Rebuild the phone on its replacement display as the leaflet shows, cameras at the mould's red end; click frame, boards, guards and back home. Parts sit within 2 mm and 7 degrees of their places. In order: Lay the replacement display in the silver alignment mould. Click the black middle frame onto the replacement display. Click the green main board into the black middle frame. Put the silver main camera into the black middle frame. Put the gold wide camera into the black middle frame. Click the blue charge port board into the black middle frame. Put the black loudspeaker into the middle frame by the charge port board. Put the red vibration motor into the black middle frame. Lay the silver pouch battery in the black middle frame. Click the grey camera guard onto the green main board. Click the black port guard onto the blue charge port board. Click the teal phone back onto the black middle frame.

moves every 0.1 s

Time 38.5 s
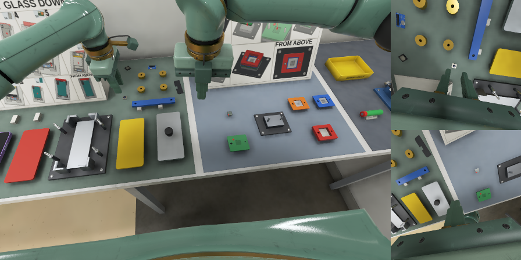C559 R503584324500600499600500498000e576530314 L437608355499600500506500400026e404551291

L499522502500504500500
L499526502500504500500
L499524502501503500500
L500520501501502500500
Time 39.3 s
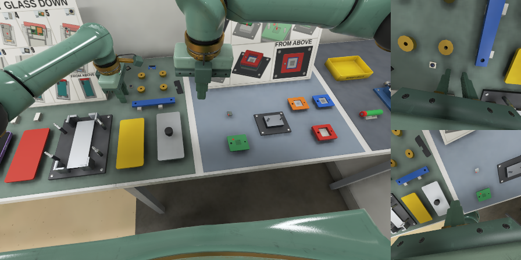C559 R503584325500600499600500498000e576530314 L437622356499600500500500400026e408558291

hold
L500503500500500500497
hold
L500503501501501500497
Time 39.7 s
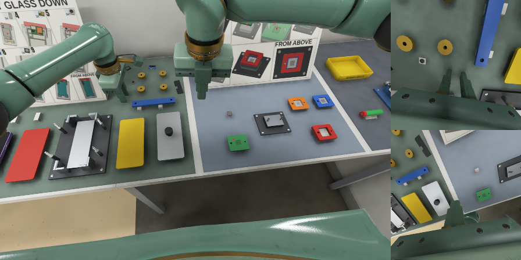C559 R503584325500600499600500498000e576530314 L437622356499600500500500400021e408558291

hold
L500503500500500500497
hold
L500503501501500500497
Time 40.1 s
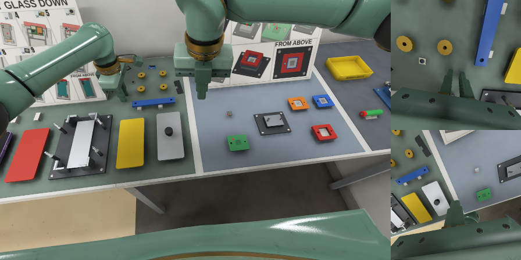C559 R503584325500600499600500498000e576530314 L437622356499600500499500400016e408558291

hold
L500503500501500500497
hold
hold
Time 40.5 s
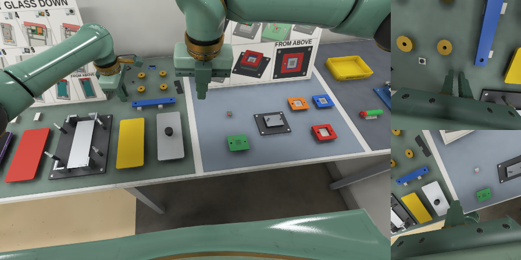C559 R503584325500600499600500498000e576530314 L437622356499600500499500400013e408558291

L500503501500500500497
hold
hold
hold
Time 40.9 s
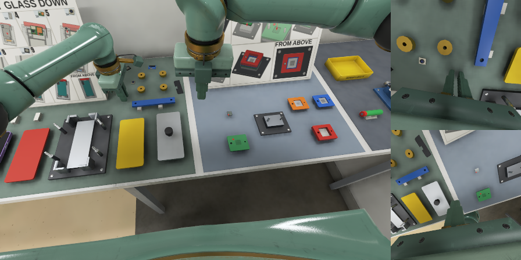C559 R503584325500600499600500498000e576530314 L437622356499600500499500400010e408558291

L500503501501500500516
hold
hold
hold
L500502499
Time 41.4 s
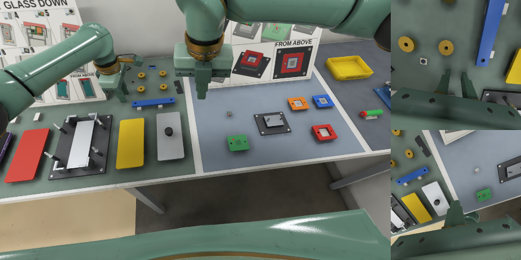C559 R503584325500600499600500498000e576530314 L437622356499600500499500400026e408558291

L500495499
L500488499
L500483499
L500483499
